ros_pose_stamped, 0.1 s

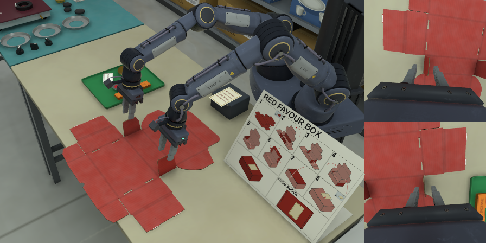R 707 -58 105, 16 6 -99, 34 -94 0, 32. L 622 184 114, 22 1 -98, 34 -94 7, 43. Base. Camera 833 1059 1052, -22 -71 -67, -96 28 1
right_pose: {position: {x: 0.7068, y: -0.0580, z: 0.1054}, orientation: {x: -0.982, y: -0.171, z: -0.084, w: 0.016}}
right_gripper: {position: 0.0321}
left_pose: {position: {x: 0.6217, y: 0.1843, z: 0.1144}, orientation: {x: 0.978, y: 0.175, z: 0.110, w: 0.015}}
left_gripper: {position: 0.0428}
base: {forward: 0.0000, left: 0.0000, turn_left: 0.000}

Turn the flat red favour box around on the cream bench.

right_pose: {position: {x: 0.7070, y: -0.0584, z: 0.1048}, orientation: {x: -0.982, y: -0.169, z: -0.084, w: 0.016}}
right_gripper: {position: 0.0445}
left_pose: {position: {x: 0.6221, y: 0.1837, z: 0.1137}, orientation: {x: 0.978, y: 0.175, z: 0.110, w: 0.015}}
left_gripper: {position: 0.0464}
base: {forward: -0.0001, left: 0.0000, turn_left: 0.000}
